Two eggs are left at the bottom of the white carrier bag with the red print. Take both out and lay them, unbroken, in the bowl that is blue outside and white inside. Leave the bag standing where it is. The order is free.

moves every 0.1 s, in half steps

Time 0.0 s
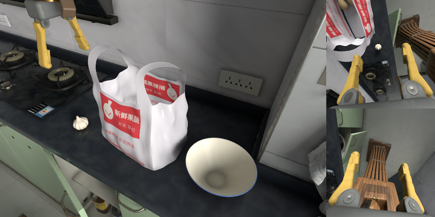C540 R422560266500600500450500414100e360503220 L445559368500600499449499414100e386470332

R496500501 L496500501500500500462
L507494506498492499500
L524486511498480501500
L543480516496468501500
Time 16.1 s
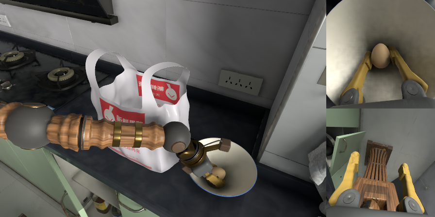C540 R422601266500600500450500414100e360544220 L542636335558582506521492403039e433575329

hold
hold
L486494504
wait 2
L486494504498500499510
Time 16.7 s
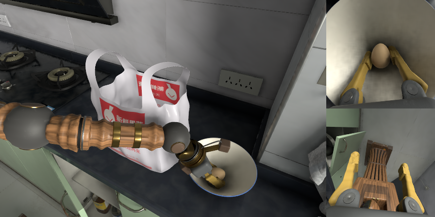C540 R422601266500600500450500414100e360544220 L541636335558582506521492403039e433575328

hold
hold
hold
L486494504
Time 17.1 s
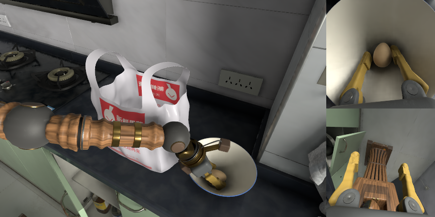C540 R422601266500600500450500414100e360544220 L541636335557582505521491403049e433574329

L478478504501500498500
L466460501
L457440496
L454430493499502502500
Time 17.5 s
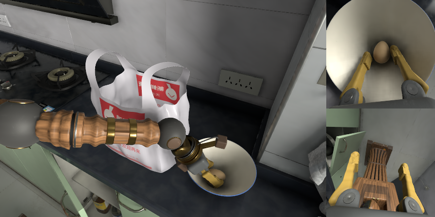C540 R422601266500600500450500414100e360544220 L539633335558581506521492403049e430568324

L460418489501506511500e495484496
L467406485505508518500
L465390484509510521500
L459378491508510523513
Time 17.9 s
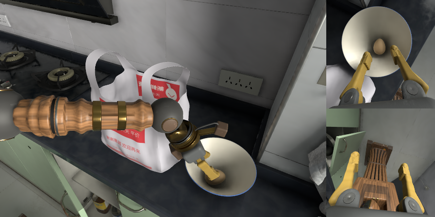C540 R422601266500600500450500414100e360544220 L533617332552586505518496402049e426560322

L449370503507510521500
L445368512505508518500
L440370521504506514500
L437372526504506514500
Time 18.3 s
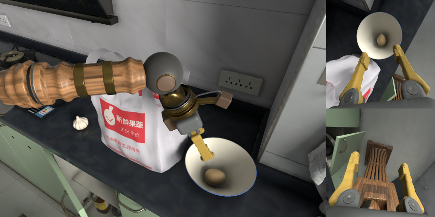C540 R422601266500600500450500414100e360544220 L526595333542590507513501401062e424549325

L435374532503506511500e500470537
L434378538502504509500e501472535
L431380541502504507500
L430384543502504507500
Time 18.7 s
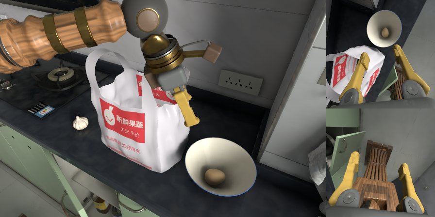C540 R422601266500600500450500414100e360544220 L516573338537593507510504401062e418538328

L428384549
L427388552500502506500
L425394560502502507500
L425406568502502507500
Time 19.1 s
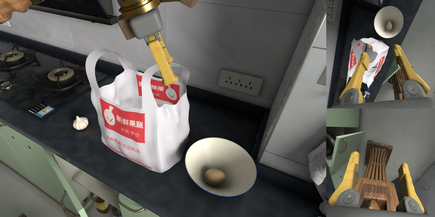C540 R422601266500600500450500414100e360544220 L505553347534594507508505400062e413528334

L428436580504504509500
L436474588503506511500e508496531
L453526589504506514500
L472570586504506514500
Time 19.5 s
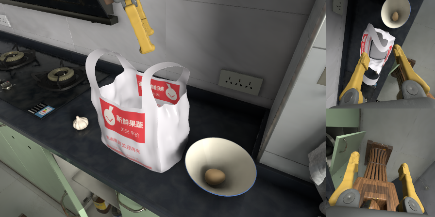C540 R422601266500600500450500414100e360544220 L494546361529595508505507400062e408522338

L488604573505506512500
L499622564505506512500
L506628554506504510500
L510632546504504509500e558560500
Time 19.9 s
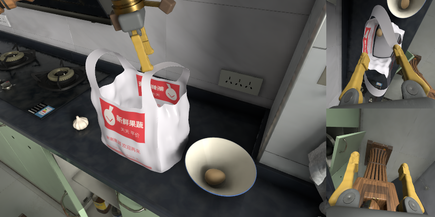C540 R422601266500600500450500414100e360544220 L494563371523597509501509400062e411525337

L513634541504504507500e562566501
L515632537502504507500e563570503
L514628531503502505500
L512622524
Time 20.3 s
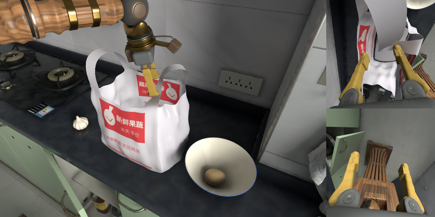C540 R422601266500600500450500414100e360544220 L497588378518598511498511401062e418533337

L511620520
L510618515
L508616515e546574505
L509612513e546578505
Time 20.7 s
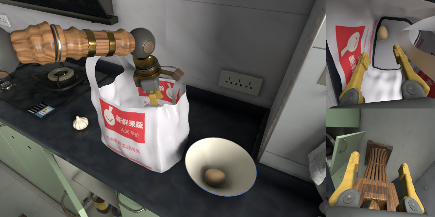C540 R422601266500600500450500414100e360544220 L500609381518598511498512401062e424540338

L507594512
L504572509
L500540506
L498518501
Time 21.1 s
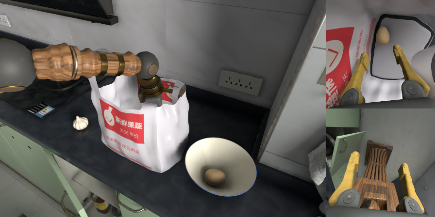C540 R422601266500600500450500414100e360544220 L501623383518598511498512401062e428546339

hold
hold
hold
L509510498497510495492
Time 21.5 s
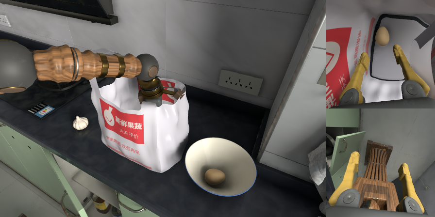C540 R422601266500600500450500414100e360544220 L501624383518598511498512401062e428547339

L520524495493520490500
L529540493489528487500
L531546494487530486500
L526548495491522489500
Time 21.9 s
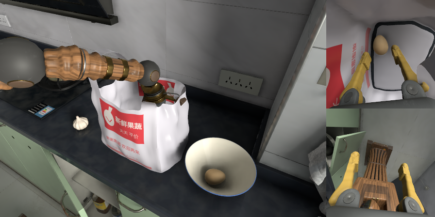C540 R422601266500600500450500414100e360544220 L507631382525597502483507402054e429547344

L519546497494514492500
L513544499
L508540500e525562501
L504526501
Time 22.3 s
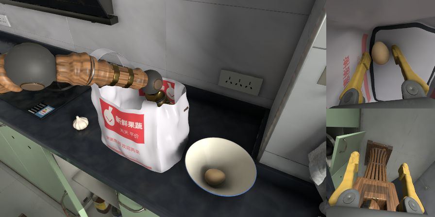C540 R422601266500600500450500414100e360544220 L510639381528596500479505402054e432552348

hold
hold
hold
L496498501500500500484
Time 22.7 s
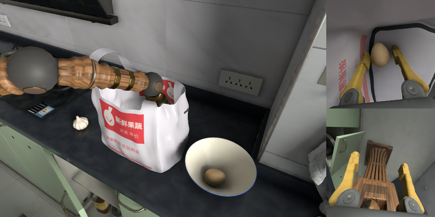C540 R422601266500600500450500414100e360544220 L510640381528596500480505402054e433554348

hold
hold
hold
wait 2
L491478502
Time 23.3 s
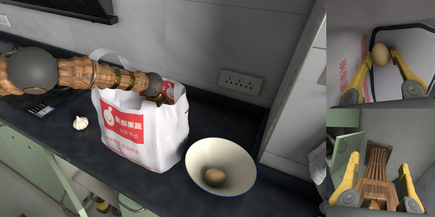C540 R422601266500600500450500414100e360544220 L510640381527596500479505402041e433554348

L482458503502498501500
L471438507505488505500
L462428508508480508500
L458420509511472513500
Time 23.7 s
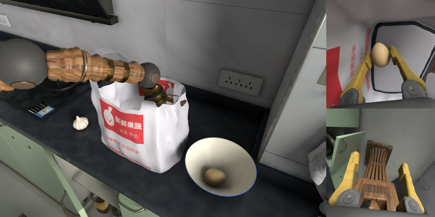C540 R422601266500600500450500414100e360544220 L506630382525597504486508401041e430548345

L457410507513470514500
L463392500509476511500e488494461
L469376493e485484473
L476364489
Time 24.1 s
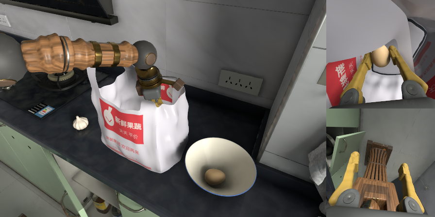C540 R422601266500600500450500414100e360544220 L500612382518598512498512401041e425542338

L478360488501498502500
L480360488498494499500
L482364491495488496500
L486376492490478491500e495482517
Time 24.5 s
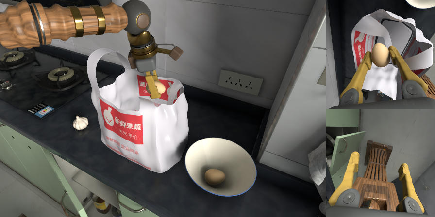C540 R422601266500600500450500414100e360544220 L498591380518598512501512401041e419533338

L491388493487468488500e500492516
L501404488483462485500e509500519
L509420482481460484500e511506520
L518436474481460484500e518514517
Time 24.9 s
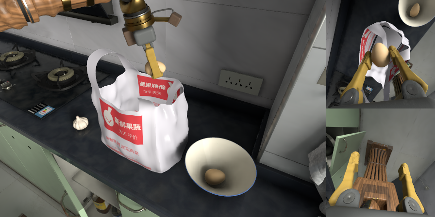C540 R422601266500600500450500414100e360544220 L498572377524597507525500403041e416529340

L526450468481460484500e523522513
L536466460481460484500
L542480454481460484500
L550498447481458484500
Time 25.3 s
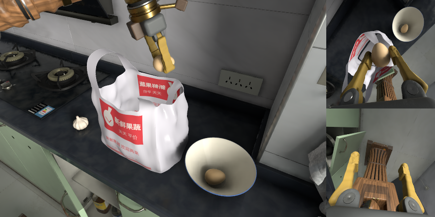C540 R422601266500600500450500414100e360544220 L505566370532595503547488413041e417529341

L556510441482458483500
L562526434482458483500
L566536433482460483500
L563548437482460483500
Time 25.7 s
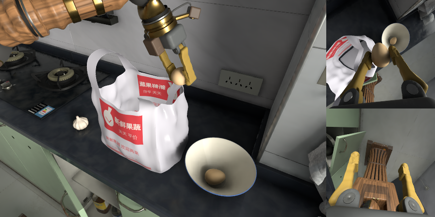C540 R422601266500600500450500414100e360544220 L517570359539592503565474429041e420535339

L560556442480460482500
L554564448480458482500
L547568457480458482500
L543574464482458483500e539584486
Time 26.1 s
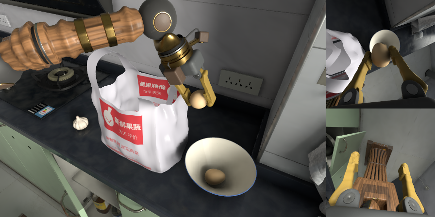C540 R422601266500600500450500414100e360544220 L527581350548588504577460450041e424543335

L539580471482460483500
L534584476482460483500
L530588481482460483500
L527590487482458483500
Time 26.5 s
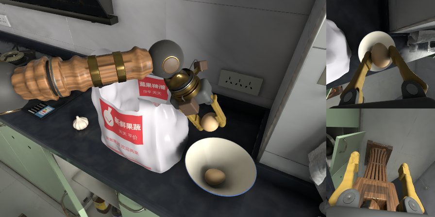C540 R422601266500600500450500414100e360544220 L534594346554584506582450471041e427552330

L524594488481458484500
L521598493481458484500
L518598497481460484500
L511584499485466486500
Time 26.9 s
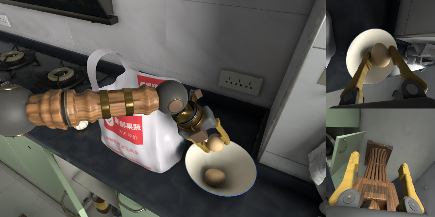C540 R422601266500600500450500414100e360544220 L540613344559580513580440501041e429563326

L506566502489474489500
L499538502492486492500
hold
L491500504499498498500
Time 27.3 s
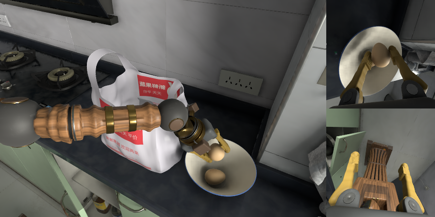C540 R422601266500600500450500414100e360544220 L542620344561578515577437510041e430569325

hold
hold
hold
L495510505
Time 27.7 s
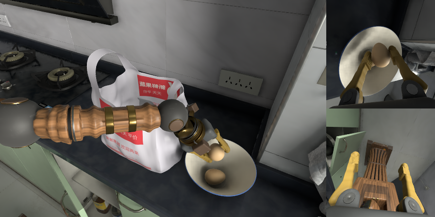C540 R422601266500600500450500414100e360544220 L542620344561577515577437510041e430569325

L498526506
L504540509
L504544509
L498534506
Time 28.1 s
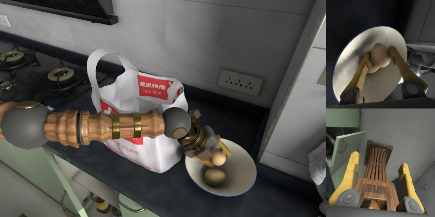C540 R422601266500600500450500414100e360544220 L544627345561578515577437510041e432573328

L493524502
L490514499
L488508499
L485504500
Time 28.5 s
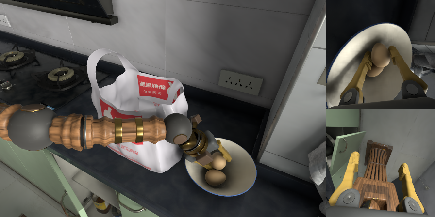C540 R422601266500600500450500414100e360544220 L545631344561578515577437510041e433576329

hold
hold
hold
hold
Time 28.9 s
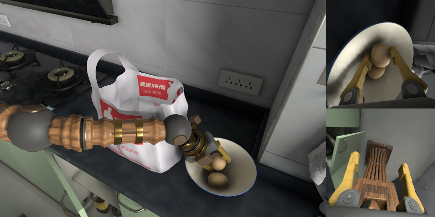C540 R422601266500600500450500414100e360544220 L544631344561578515577437510041e433577329

hold
hold
hold
hold
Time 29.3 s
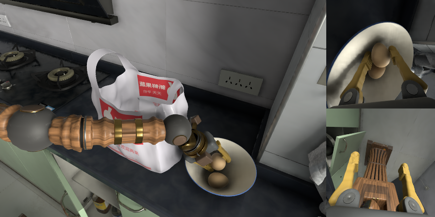C540 R422601266500600500450500414100e360544220 L544631344561578515577437510041e433577329

hold
hold
hold
hold
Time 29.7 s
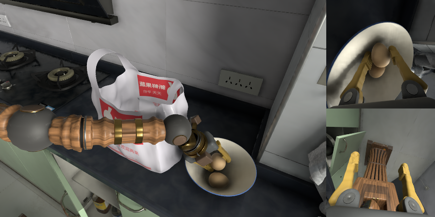C540 R422601266500600500450500414100e360544220 L544631344561578515577437510041e433577329

hold
hold
L487494503498500499510
L487494503498500499508
hold
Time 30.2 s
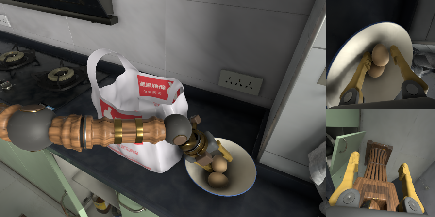C540 R422601266500600500450500414100e360544220 L544631344561578515577437511051e433576329

L486498504
hold
L479484502e506520508
L469468500e495504488
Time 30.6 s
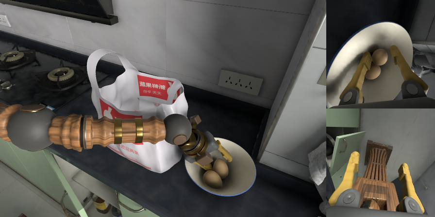C540 R422601266500600500450500414100e360544220 L544631344561578515577437511049e433576329

L460450495e487488473
L456438494e485478473
L460422495e484472481
L464404496e488466490
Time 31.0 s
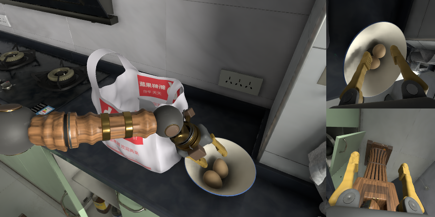C540 R422601266500600500450500414100e360544220 L539622343561578515577437511049e428569321

L468384495e492464500
L470374496500500500540e494464507
L474388497500500500540
L479412500500500500540
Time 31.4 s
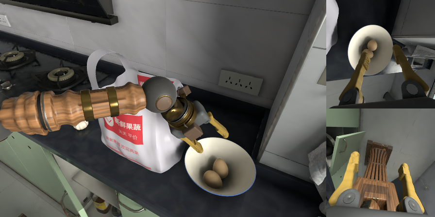C540 R422601266500600500450500414100e360544220 L535605341562577515577437511061e423558318

L485446502500500500530
hold
hold
hold
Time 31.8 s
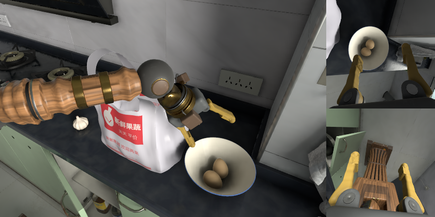C540 R422601266500600500450500414100e360544220 L533596341561577515577437510100e422555318

L493498502
hold
hold
hold
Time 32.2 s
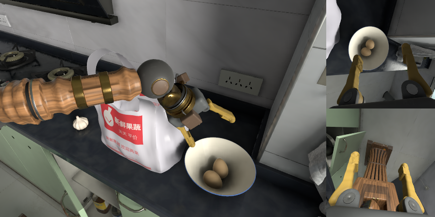C540 R422601266500600500450500414100e360544220 L533596341561577515577437510100e422555318

hold
hold
hold
hold
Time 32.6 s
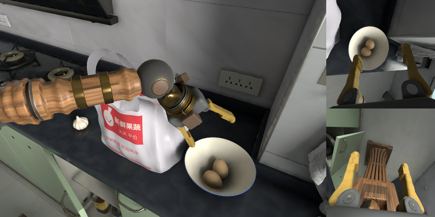C540 R422601266500600500450500414100e360544220 L533596341561577515577437510100e422555318

done
